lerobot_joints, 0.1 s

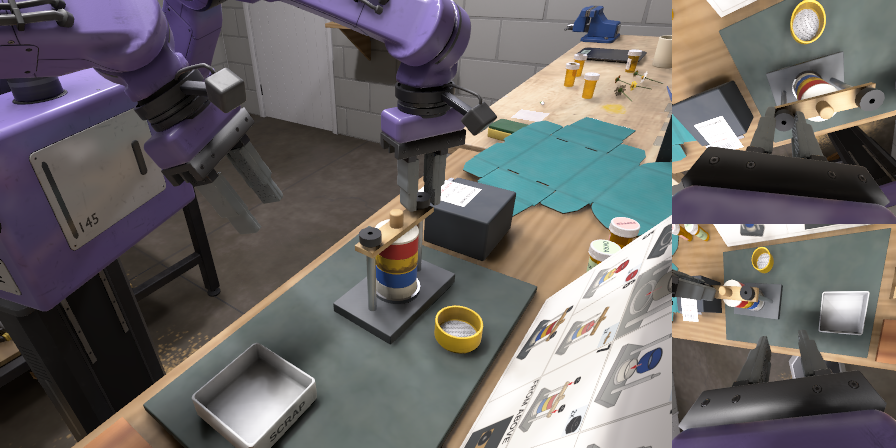R joints 153 38 60 120 101 73 56, 428 -67 213, 37 20 -91, -5 -97 -24, 40. L joints 147 -15 5 72 36 -86 168, 571 108 154, 0 0 -100, -72 -69 0, 26. Torso joints 681. Base. Camera 685 -425 457, -35 77 -54, 92 38 -6
{"right_j1.pos": 153.4, "right_j2.pos": 37.8, "right_j3.pos": 59.6, "right_j4.pos": 120.4, "right_j5.pos": 100.8, "right_j6.pos": 73.4, "right_j7.pos": 55.6, "right_grip.pos": 42, "left_j1.pos": 146.7, "left_j2.pos": -15.4, "left_j3.pos": 4.7, "left_j4.pos": 72.4, "left_j5.pos": 35.9, "left_j6.pos": -86.3, "left_j7.pos": 168.2, "left_grip.pos": 28, "t1.pos": 681.5, "forward.pos": 0.0, "left.pos": 0.0, "turn_left.pos": 0.0}

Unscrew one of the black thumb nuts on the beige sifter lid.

{"right_j1.pos": 153.4, "right_j2.pos": 37.8, "right_j3.pos": 59.6, "right_j4.pos": 120.4, "right_j5.pos": 100.8, "right_j6.pos": 73.4, "right_j7.pos": 55.6, "right_grip.pos": 42, "left_j1.pos": 146.6, "left_j2.pos": -15.4, "left_j3.pos": 4.7, "left_j4.pos": 72.5, "left_j5.pos": 35.9, "left_j6.pos": -86.2, "left_j7.pos": 168.2, "left_grip.pos": 44, "t1.pos": 681.4, "forward.pos": 0.0, "left.pos": 0.0, "turn_left.pos": 0.0}
